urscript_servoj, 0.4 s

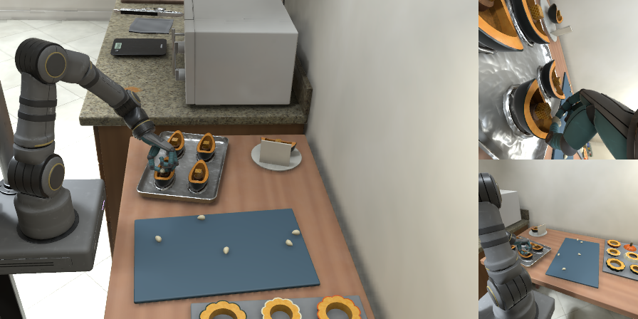R joints -70 12 -17 127 -54 67 93, 345 140 911, -4 -53 -85, 96 -27 12, 3, tips 14 26 91, 16 48 91, 6 37 58. Torso joints 502. Base. Camera 412 -975 1746, 10 81 -58, 99 -9 5
servoj([-1.2219, 0.2031, -0.2974, 2.2130, -0.9430, 1.1695, 1.6305])
rq_move(244)
set_thumb([0.014, 0.026, 0.091])
set_index([0.016, 0.048, 0.091])
set_middle([0.006, 0.037, 0.058])
set_torso([0.502])
set_base([0.000, 0.000, 0.0000])

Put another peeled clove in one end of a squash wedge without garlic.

servoj([-1.2644, 0.2417, -0.3407, 2.2212, -0.9403, 1.1308, 1.6537])
rq_move(251)
set_thumb([0.015, 0.028, 0.089])
set_index([0.016, 0.046, 0.091])
set_middle([0.006, 0.037, 0.059])
set_base([0.000, 0.000, 0.0002])
